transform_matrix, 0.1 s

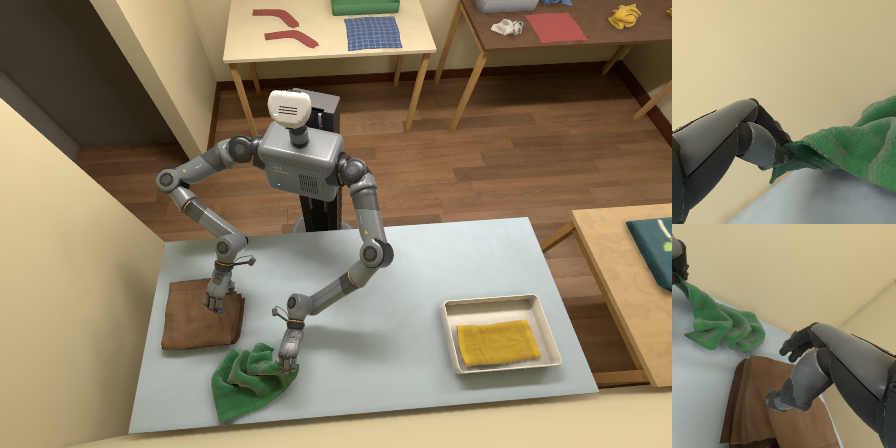R 592 -133 163, 26 -1 -97, 96 -7 26, 62, tips 17 8 124, 27 86 125, 6 86 125, -16 86 121. L 742 146 102, 70 11 -70, -70 -11 -71, 0, tips 17 -36 125, 24 -52 125, 6 -52 126, -13 -48 121. Base. Camera 769 342 1329, -45 -13 -88, -28 96 0
right matrix: 0.067 0.964 0.257 0.592 0.998 -0.066 -0.014 -0.133 0.004 0.257 -0.966 0.163; gripper: 0.062; thumb: 0.017 0.008 0.124; index: 0.027 0.086 0.125; middle: 0.006 0.086 0.125; ring: -0.016 0.086 0.121
left matrix: 0.157 -0.696 0.701 0.742 -0.988 -0.108 0.114 0.146 -0.004 -0.710 -0.704 0.102; gripper: 0.000; thumb: 0.017 -0.036 0.125; index: 0.024 -0.052 0.125; middle: 0.006 -0.052 0.126; ring: -0.013 -0.048 0.121
base: 0.000 0.000 0.000

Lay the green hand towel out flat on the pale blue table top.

right matrix: 0.067 0.964 0.257 0.592 0.998 -0.066 -0.014 -0.133 0.003 0.258 -0.966 0.163; index: 0.028 0.087 0.125; middle: 0.006 0.085 0.125; ring: -0.017 0.086 0.121
left matrix: 0.179 -0.697 0.695 0.726 -0.984 -0.125 0.128 0.174 -0.003 -0.706 -0.708 0.121; thumb: 0.019 -0.054 0.119; index: 0.023 -0.043 0.122; middle: 0.006 -0.046 0.123
